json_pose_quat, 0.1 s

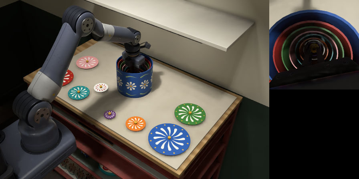R 623 -38 97, 10 -1 -100, -7 -100 1, 18. Base. Camera -368 -825 1038, 60 48 -64, 62 -78 0
{"arm": {"position": [0.623, -0.038, 0.097], "rotation": [0.004, 0.998, -0.033, 0.049], "gripper": 0.018}, "base": [0.000, 0.000, 0.000]}

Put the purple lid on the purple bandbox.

{"arm": {"position": [0.608, -0.040, 0.135], "rotation": [0.005, 0.998, -0.038, 0.048]}}
